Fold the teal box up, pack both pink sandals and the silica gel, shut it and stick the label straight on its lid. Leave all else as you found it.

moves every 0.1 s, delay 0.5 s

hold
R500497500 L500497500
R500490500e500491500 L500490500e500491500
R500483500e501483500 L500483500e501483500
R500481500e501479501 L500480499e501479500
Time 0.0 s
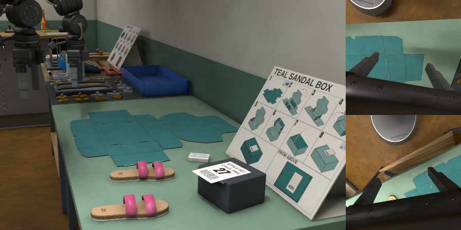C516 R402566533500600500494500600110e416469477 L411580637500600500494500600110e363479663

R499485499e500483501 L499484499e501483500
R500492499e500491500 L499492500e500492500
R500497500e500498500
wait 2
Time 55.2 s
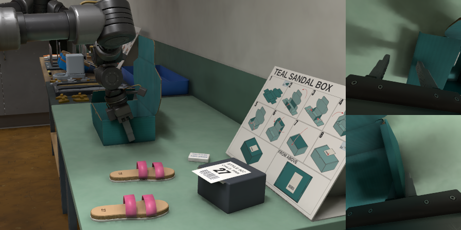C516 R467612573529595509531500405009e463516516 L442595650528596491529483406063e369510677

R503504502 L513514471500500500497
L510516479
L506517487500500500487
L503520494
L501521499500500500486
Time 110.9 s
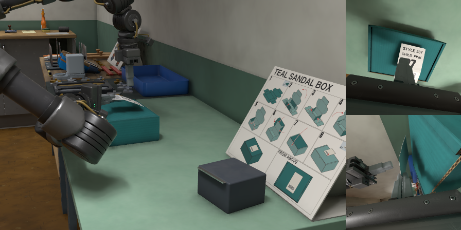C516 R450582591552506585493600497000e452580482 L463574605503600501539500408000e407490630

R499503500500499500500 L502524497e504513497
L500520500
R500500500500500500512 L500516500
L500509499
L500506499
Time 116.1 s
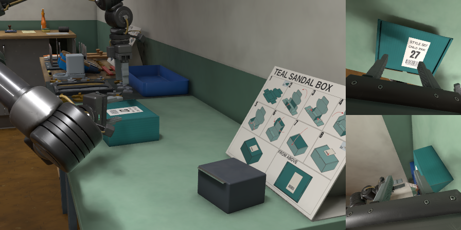C516 R462579546552506585493600498050e452562432 L456572608503600501540500408070e402484635

hold
hold
hold
hold
hold
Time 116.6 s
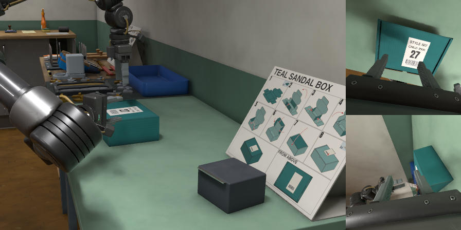C516 R462579545552506585493600498050e452562432 L456572608503600501540500408070e402484635

done
